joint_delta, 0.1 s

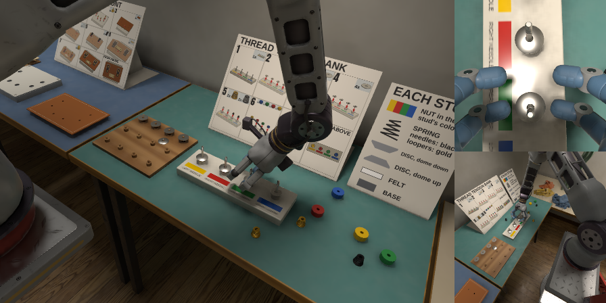R joints 32 57 100 36 46 -64, 643 -173 52, 0 50 -86, 100 1 1, 39, tips 18 -28 131, 18 28 131, -18 27 131, -18 -28 131. Torso joints 573. Base. Camera 120 -429 575, 68 40 -62, 55 -84 6

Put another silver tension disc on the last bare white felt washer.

R500487505496506507499t500501500i500500500m500500500r500500500
